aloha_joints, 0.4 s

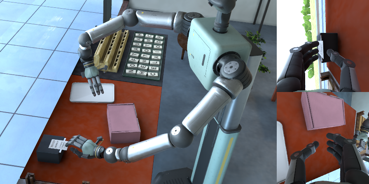R joints 84 39 -105 59 -71 43 28, 575 -242 167, -22 57 -79, 18 82 54, 21, tips 0 -20 145, 23 19 146, 0 19 146, -23 18 146. L joints 52 23 -95 51 19 13 70, 760 60 82, 72 -65 -26, -18 19 -97, 22, tips 0 21 145, 23 -19 147, 0 -20 146, -23 -20 147. Torso joints 899. Base. Camera 858 1265 1344, -26 -75 -60, -96 27 8
[0.899, 0.409, -1.653, 0.883, 0.331, 0.232, 1.221, 0.18, 0.000, 0.021, 0.145, 0.023, -0.019, 0.147, 0.000, -0.020, 0.146, -0.023, -0.020, 0.147, 1.471, 0.677, -1.838, 1.030, -1.238, 0.757, 0.493, 0.17, 0.000, -0.020, 0.145, 0.023, 0.019, 0.146, 0.000, 0.019, 0.146, -0.023, 0.018, 0.146, 0.899, 0.000, 0.000, 0.000]

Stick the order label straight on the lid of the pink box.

[0.905, 0.323, -1.630, 0.732, 0.306, 0.297, 1.233, 0.17, 0.000, 0.021, 0.145, 0.023, -0.018, 0.147, 0.000, -0.021, 0.146, -0.023, -0.017, 0.146, 1.471, 0.680, -1.835, 1.035, -1.238, 0.754, 0.495, 0.17, 0.000, -0.021, 0.145, 0.023, 0.019, 0.146, 0.000, 0.019, 0.146, -0.023, 0.019, 0.146, 0.899, 0.000, 0.000, 0.000]
